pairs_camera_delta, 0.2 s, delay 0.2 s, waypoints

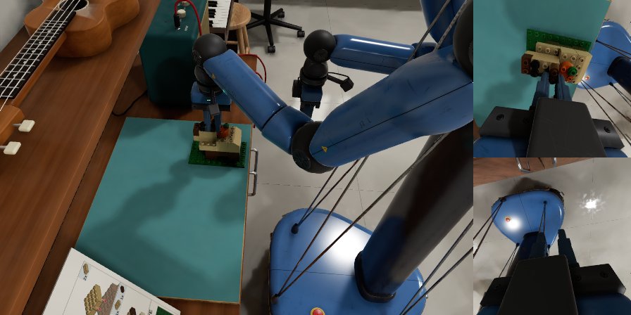R 191 -115 1030, -2 66 75, 8 -75 66, 22. L -61 -85 966, -1 65 76, 100 7 -4, 14. Base. Camera 1510, 1 -65 -76

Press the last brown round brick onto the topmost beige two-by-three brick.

R: position x=-1 y=+0 z=+0 | L: position x=+0 y=-7 z=-8 rotation rx=+0.0 ry=-0.4 rz=-0.5 grip=+9 | base forward=+0 left=+0 turn_left=+0.0
